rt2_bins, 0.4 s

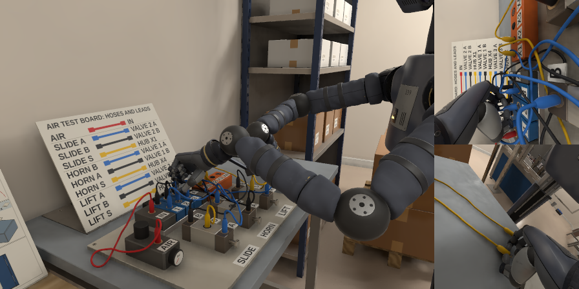R 408 -67 836, 0 -1 -100, -100 -5 0, 0, tips 18 35 106, 19 55 107, 6 45 62, -10 43 56, -22 42 51. L 706 197 916, 56 39 -73, -57 82 0, 0, tips 17 -35 107, 18 -57 108, 6 -44 65, -9 -40 58, -21 -39 53. Base. Camera 448 938 1251, 18 -95 -25, -98 -19 0

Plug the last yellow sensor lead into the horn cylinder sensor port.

0 128 128 128 128 128 128 255 128 128 128 128 128 128 128 128 128 128 128 128 128 128 128 126 128 127 129 115 133 255 128 123 124 129 132 124 128 127 127 127 128 128 128 128 128 128 128 128
